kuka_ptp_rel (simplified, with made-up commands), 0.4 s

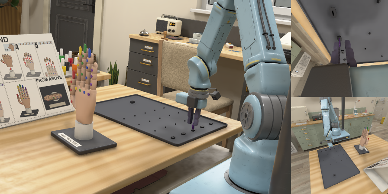R joints 40 32 9 128 -20 25 -116, 392 -214 38, 0 0 -100, 100 0 0, 13. Torso joints 502. Base. Camera -269 901 466, 60 -75 -27, -76 -64 10

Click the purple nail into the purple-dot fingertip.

GRIP(0.0)
